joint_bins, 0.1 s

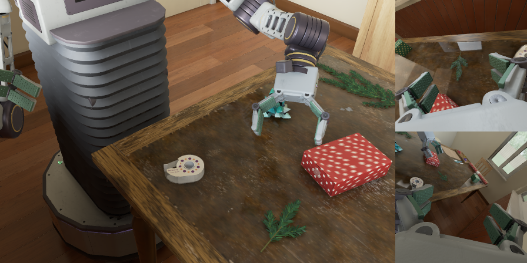R joints 13 13 37 133 63 -100 133, 505 -366 284, 78 49 -40, 62 -71 33, 112. L joints 46 29 -38 89 67 -62 150, 718 63 135, 44 -65 -62, -87 -49 -11, 112. Torso joints 241. Camera 1068 -457 662, -59 48 -65, 63 77 0

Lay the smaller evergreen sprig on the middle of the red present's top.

128 128 128 128 128 128 128 255 134 116 125 112 125 130 128 255 128
